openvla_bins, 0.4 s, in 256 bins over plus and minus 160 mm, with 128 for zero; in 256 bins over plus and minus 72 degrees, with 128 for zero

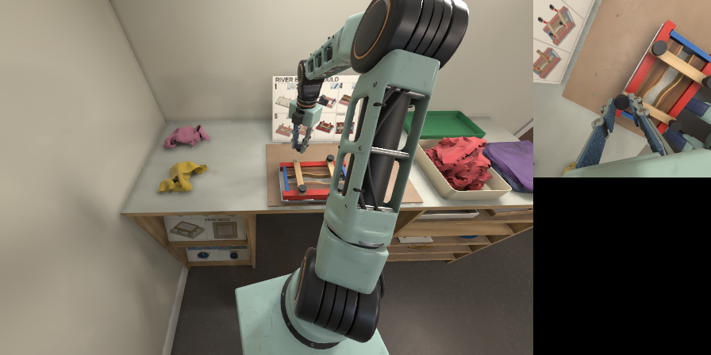R 130 -126 787, 1 63 78, 73 53 -43, 28. Base. Camera 669, 0 -64 -77

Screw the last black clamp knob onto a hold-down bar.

126 149 136 127 110 107 36 128 128 128
